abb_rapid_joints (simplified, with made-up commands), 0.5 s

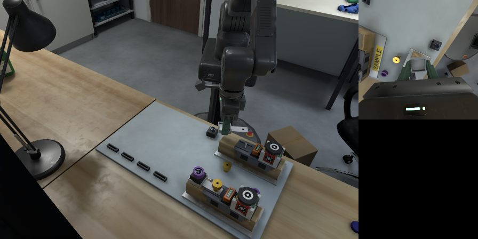R joints -9 45 87 0 48 91, 566 18 870, 0 0 -100, -99 -14 0, 38. Torso joints 453. Base. Camera 1187 1 1425, -74 -15 -66, -22 98 2
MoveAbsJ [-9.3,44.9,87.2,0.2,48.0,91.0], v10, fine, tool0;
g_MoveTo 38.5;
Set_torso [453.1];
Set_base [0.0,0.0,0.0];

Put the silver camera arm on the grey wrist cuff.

MoveAbsJ [-11.5,46.2,86.2,-0.1,47.5,122.9], v50, fine, tool0;
g_MoveTo 28.6;
